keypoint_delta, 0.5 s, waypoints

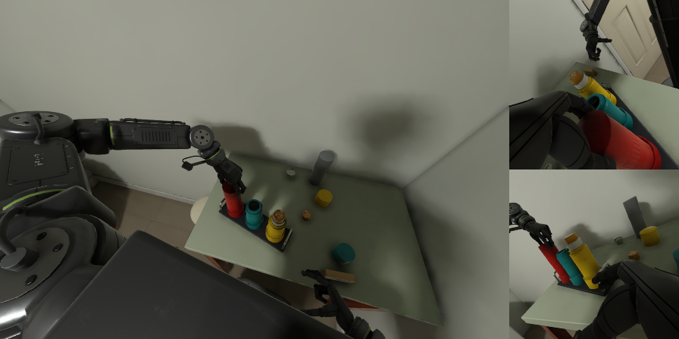R 138 574 25, -92 34 21, 22 0 98, 77, tips 13 -6 105, 20 84 105, 5 84 105, -8 34 55, -18 32 50. L -79 498 312, 0 100 1, -85 0 52, 51, tips 12 -7 105, 20 -71 105, 6 -71 105, -8 -37 47, -18 -35 43. Base. Head 23 52. Camera 676, 0 78 62, 100 0 0

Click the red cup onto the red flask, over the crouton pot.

R500500500t500499500i500500500m500500500r500501499l500500500 L500506500494499503504499497t500503500i500497500m500497500r500500500l500500500 B500500500
